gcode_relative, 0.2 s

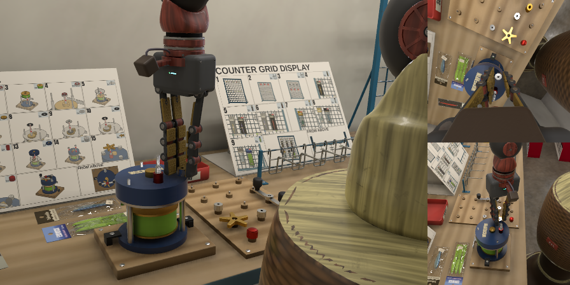R 381 -138 154, 1 0 -100, -97 24 -1, 22. Camera 84 472 385, 36 -89 -28, -93 -38 2

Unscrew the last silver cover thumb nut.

G91 G1 X0.5 Y0.8 Z0.2 A0.5 B0.1 C-22.9 S8.8
